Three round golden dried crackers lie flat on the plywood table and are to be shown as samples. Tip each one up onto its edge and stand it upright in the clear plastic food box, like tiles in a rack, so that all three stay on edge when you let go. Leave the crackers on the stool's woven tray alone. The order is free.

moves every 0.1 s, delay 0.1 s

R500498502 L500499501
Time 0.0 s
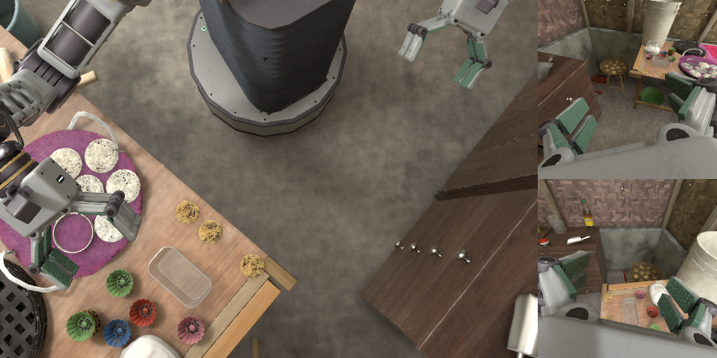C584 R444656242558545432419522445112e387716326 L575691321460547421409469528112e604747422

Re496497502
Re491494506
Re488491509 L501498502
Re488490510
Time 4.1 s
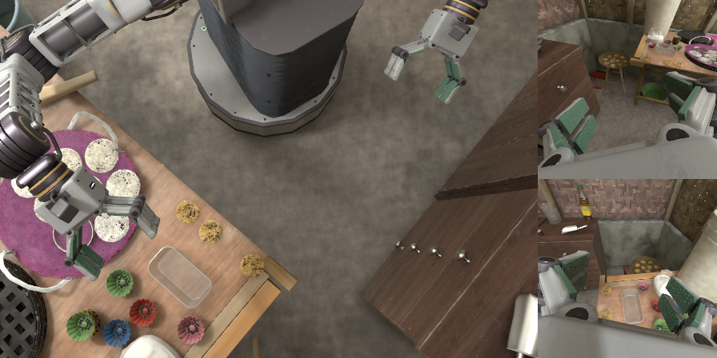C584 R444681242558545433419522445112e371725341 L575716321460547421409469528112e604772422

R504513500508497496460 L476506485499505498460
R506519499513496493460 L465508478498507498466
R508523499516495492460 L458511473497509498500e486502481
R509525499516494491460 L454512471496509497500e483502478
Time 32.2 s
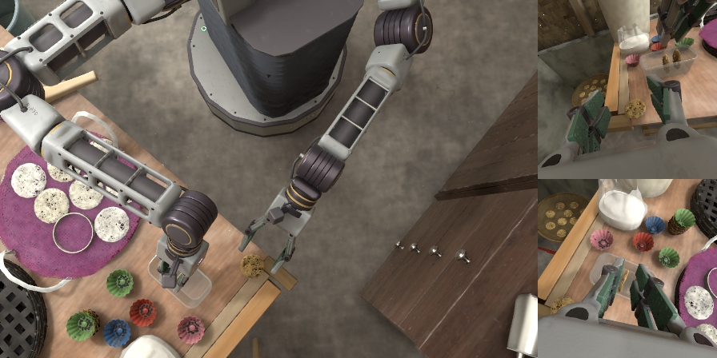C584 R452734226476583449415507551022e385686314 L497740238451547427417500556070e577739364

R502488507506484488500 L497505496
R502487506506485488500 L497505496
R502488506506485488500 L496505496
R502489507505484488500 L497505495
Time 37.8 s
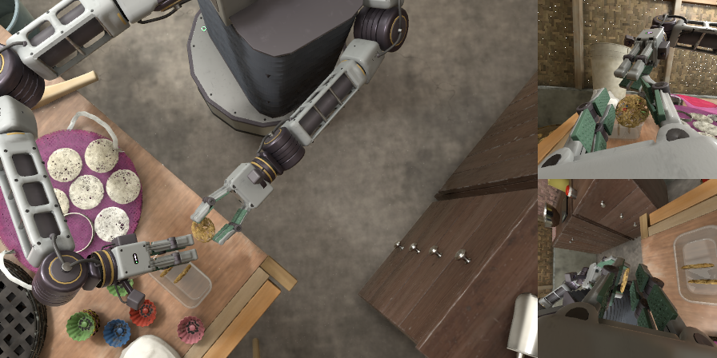C584 R459721240572568515436573475022e377699323 L471728253434482427435465567053e569756374

R510513508
R511513508
R511510508
R508506506
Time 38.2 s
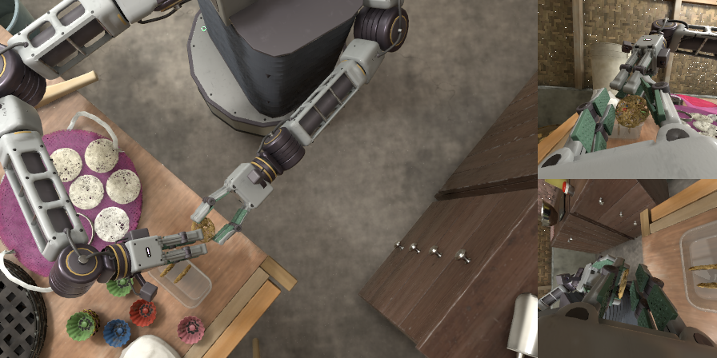C584 R463727243572568515436573475022e376702323 L471728253434482427435465567053e569756374

hold
R501499502
R500498502500500500485
hold
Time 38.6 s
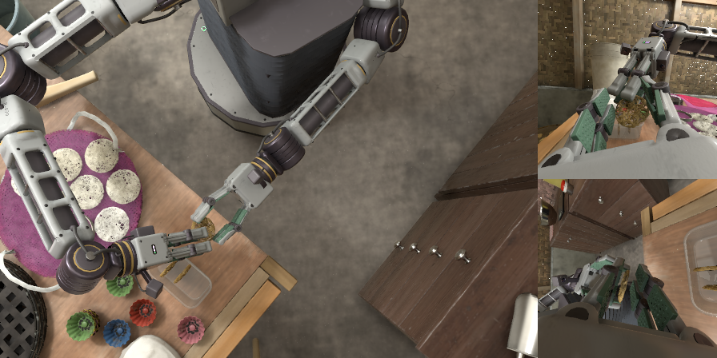C584 R464728244572568515436573475022e376703324 L471728253434482427435465567053e569756374

hold
hold
L500498502500500500517
hold
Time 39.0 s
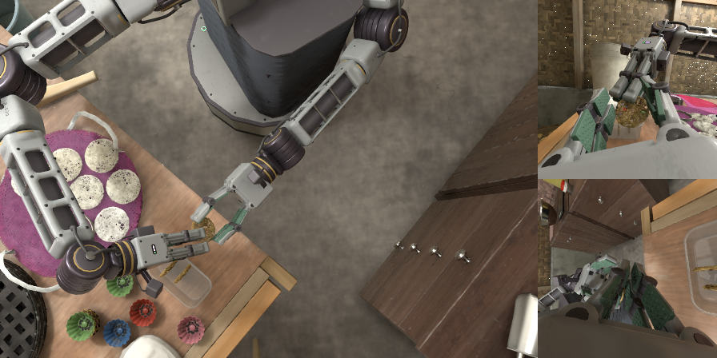C584 R464728244572568515436573475007e376703324 L471728253434482427435465567053e569756374

hold
hold
L501499503
R498495500 L504503508
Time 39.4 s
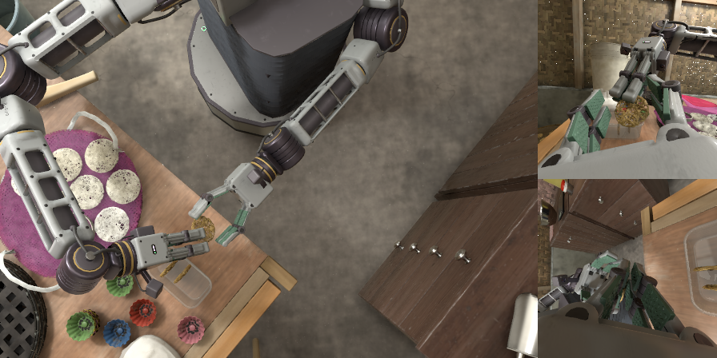C584 R464728244572568515436573475007e376703324 L471728253434482427435465567070e569756374

R495492498 L508507513
R493491495499503503500 L511509515500499499500
R493493493498507505500 L513508514500499498500
R495497492496511508500 L513504510501500496500
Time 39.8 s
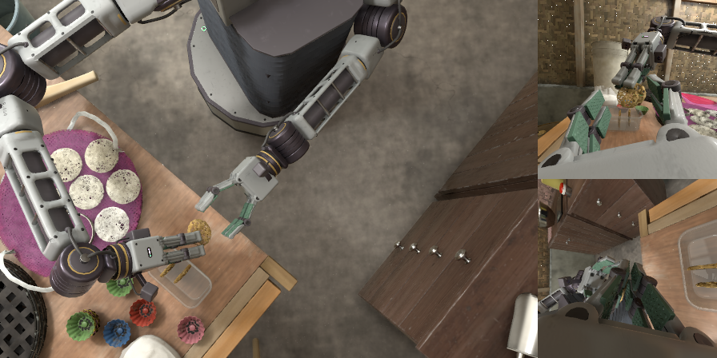C584 R462726242570570513433571477007e376702323 L474732257435483426434466567070e570761379

R497501491495514511500 L513498504502500494500
R499502490494515512500 L513495502503500494500
R499502490494516512500 L513496501503499494500
R499503490494516512500 L513495501502499494500
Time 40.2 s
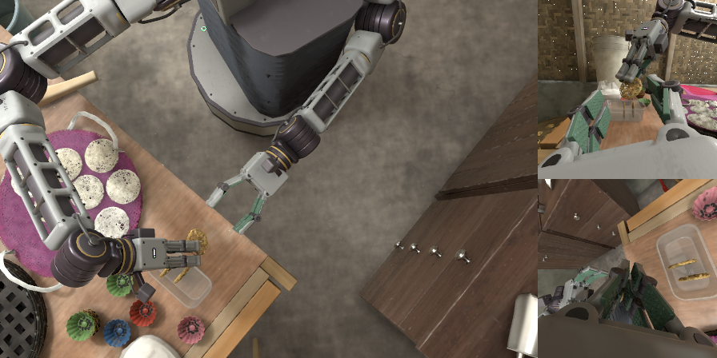C584 R461727237560580494420559486007e376704325 L480732259434491426431469565070e571765383

R498503490494516513500 L512495501502499494500
R498502490494516513500 L514495501502499494500
R498502491494516512500 L513496501503499494500
R498502491494515512500 L513495501503499494500
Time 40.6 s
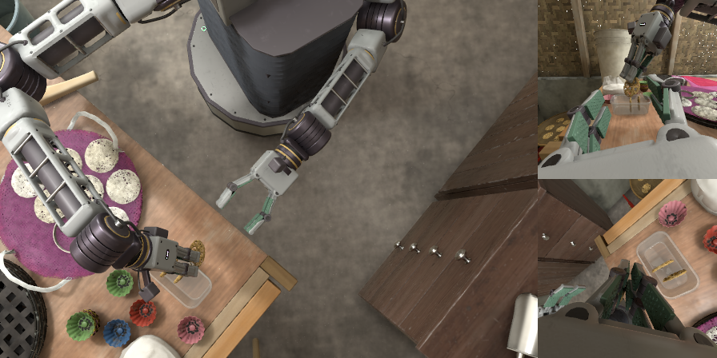C584 R460729232541588475410543501007e376703324 L485731259434499425428473563070e572765384

R498502491494516512500 L513495501503500493500
R498501490494516512500 L513495501502500493500
R498502491494516512500 L514496501502499494500
R498502491494515512500 L513496501503499494500
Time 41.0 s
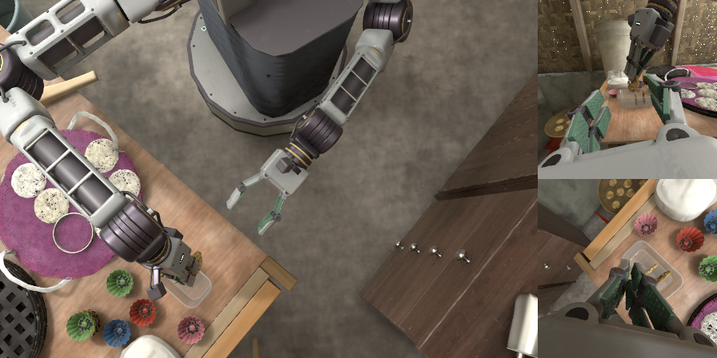C584 R459730228519590461406528519007e378697322 L490730259435508424425477562070e576763383

R498502491494515512500e514477485 L512495501503499494500
R498501491494516512500e517478483 L512495501502499494500
R498502491494516512500e520476482 L513497501502499494500
R498501491494516512500 L514496501503500494500
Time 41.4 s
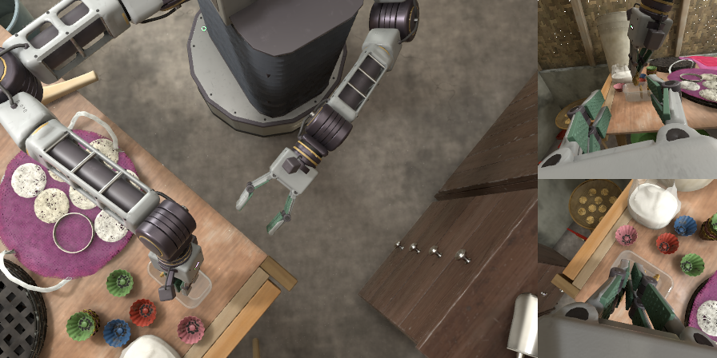C584 R458732223494587452409515538007e383688316 L496729259437516424422482560070e579761381

R497501491495516512500 L513495502503500494500
R498501492495515512500 L512495502502499494500
R498500492495514511500 L511496501502499494500
R498500494496511509500 L510496501502500495500
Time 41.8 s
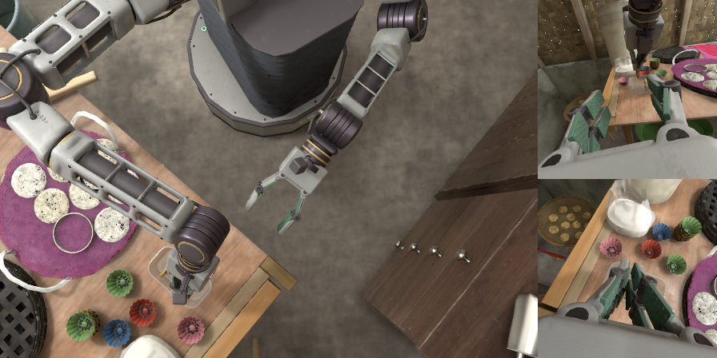C584 R457733219469580449418504557007e393678309 L501728259440525424420486558070e583758380

R499500496497508507500 L507497501502500497500
R500499499498504504500 L503498501
R500498501 L501498501500500499500
hold
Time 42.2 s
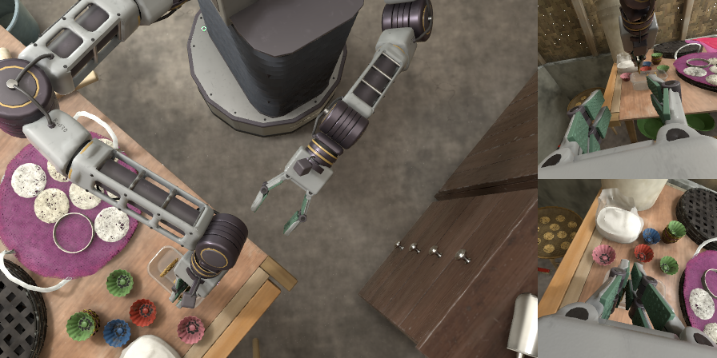C584 R457734217457575450423499564007e401672305 L504727259441529424420488558070e585756379

hold
hold
R500502501
R500507501
R500514501499501500500
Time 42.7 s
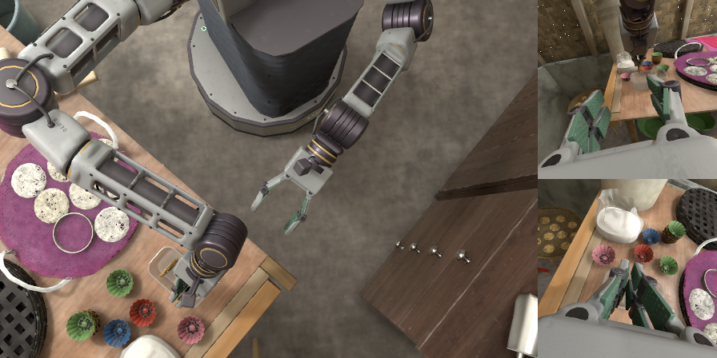C584 R457734217457575450423500564007e401672305 L504728259441529425420488558070e586756379

R501520502
R501526502e505508494
R500528501e506509493
R500523501e505507494
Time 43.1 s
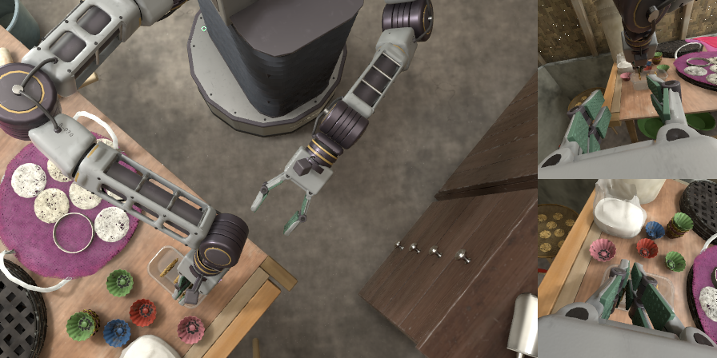C584 R457743217457575450424500565007e402674304 L504728259441529425420488558070e585756379

R500515501
R501507502
hold
R500500501
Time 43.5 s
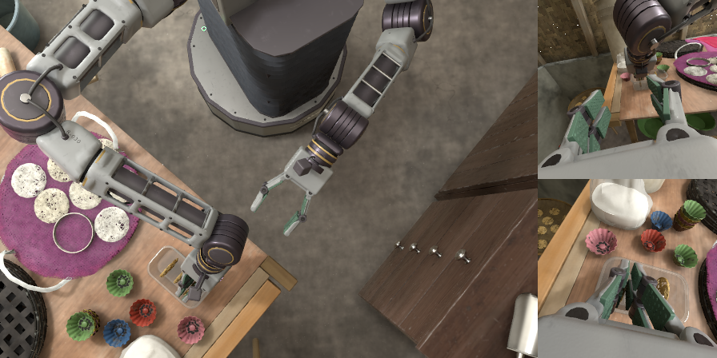C584 R457750217457575450424500565007e403676302 L504728259441529425420488558070e585756379

R500500501
hold
L500498501
R500500501500500500511
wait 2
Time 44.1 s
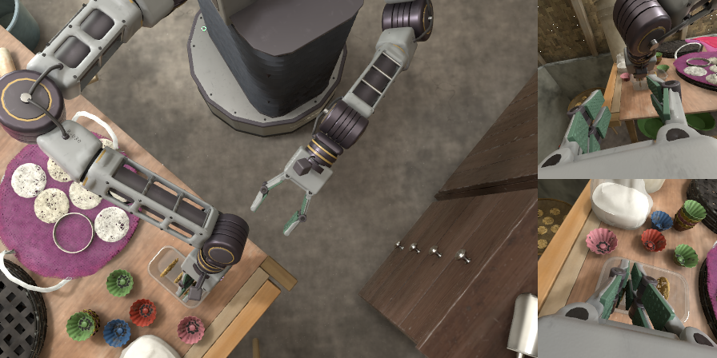C584 R457750217457575449424500565007e403676302 L503727259441529425420488558070e585756379

hold
R500496502
R501490503
R503482504
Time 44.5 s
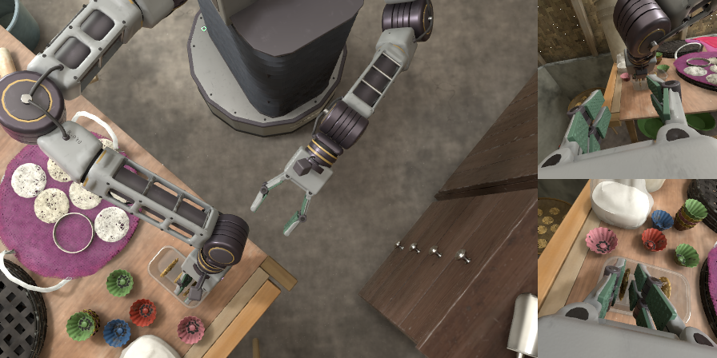C584 R457751217457575450424500565018e403676302 L503727259441529425420488558070e585756379

R506471508
R510463514
R518462523
R525468530501500500540e507489500
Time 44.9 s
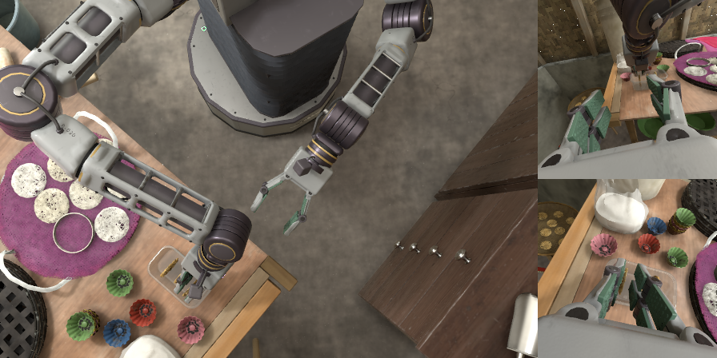C584 R459741220457575449424500565018e402673304 L503727258441529425420488558070e585756379

R526476530501500501540
R522482526500500501540
R515488518500500500538
R508493511
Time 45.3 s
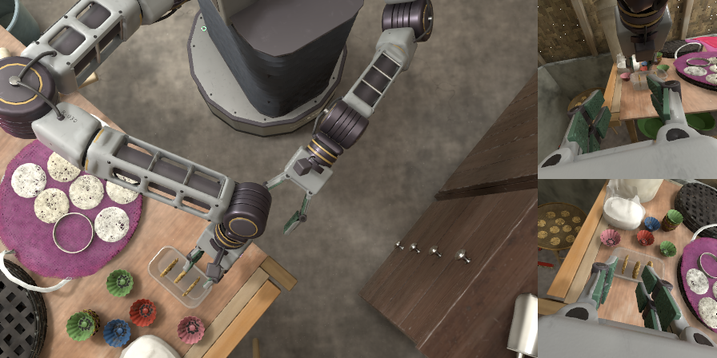C584 R469731231457575449424500564052e404669304 L504727259441529425420488558070e585756378

R503496505
hold
hold
hold
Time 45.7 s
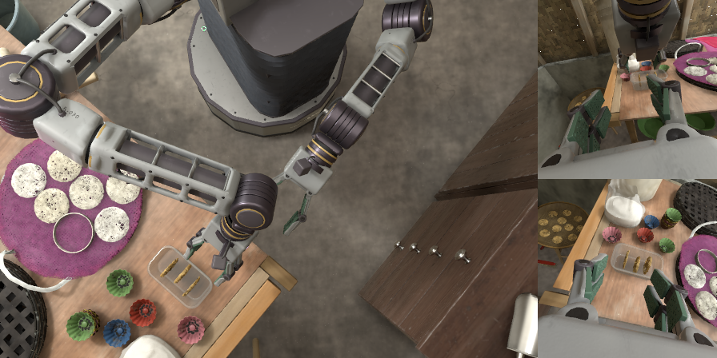C584 R471729234457575450424500565070e405667304 L503727259441529425420488558070e585756378

hold
hold
hold
hold
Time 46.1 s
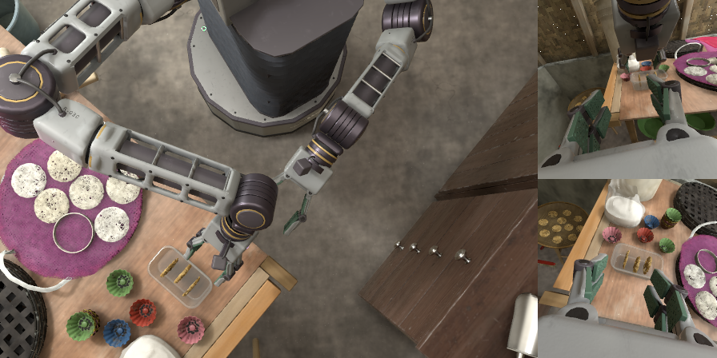C584 R471729234457575450424500565070e405667304 L503727259441529425420488558070e585756378

hold
hold
hold
hold
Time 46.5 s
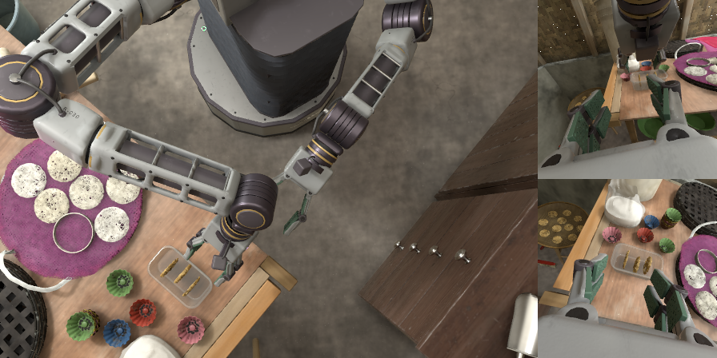C584 R471729234457575450424500565070e405667304 L503727259441529425420488558070e585756378

done
